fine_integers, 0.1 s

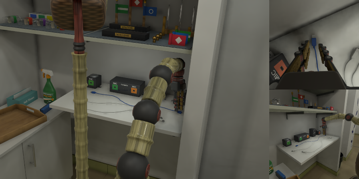R 731 -256 36, -9 -10 -99, -79 62 1, 29. Base. Camera -861 -11 770, 93 2 -37, 4 -100 5
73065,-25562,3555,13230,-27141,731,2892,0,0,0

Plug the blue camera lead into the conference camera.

73038,-25511,2448,13185,-27061,851,2497,-2,0,-1
